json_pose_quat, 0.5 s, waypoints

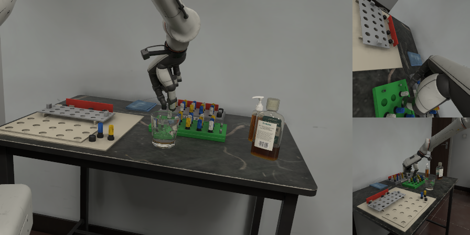R 718 -424 834, 9 -28 -96, 95 30 1, 19, tips 21 37 177, 22 93 179, 9 62 102, -14 57 91, -31 56 82. Base. Camera -288 -203 1078, 93 -24 -27, -22 -97 9
{"arm": {"position": [0.718, -0.424, 0.834], "rotation": [0.121, 0.587, 0.796, -0.084], "gripper": 0.019, "thumb": [0.021, 0.037, 0.177], "index": [0.022, 0.093, 0.179], "middle": [0.009, 0.062, 0.102], "ring": [-0.014, 0.057, 0.091], "little": [-0.031, 0.056, 0.082]}, "base": [0.000, 0.000, 0.000]}

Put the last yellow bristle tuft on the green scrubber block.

{"arm": {"position": [0.598, -0.260, 0.844], "rotation": [0.084, 0.795, 0.587, -0.127], "gripper": 0.022, "index": [0.021, 0.096, 0.178], "middle": [0.009, 0.062, 0.105], "ring": [-0.014, 0.057, 0.093], "little": [-0.031, 0.056, 0.084]}}
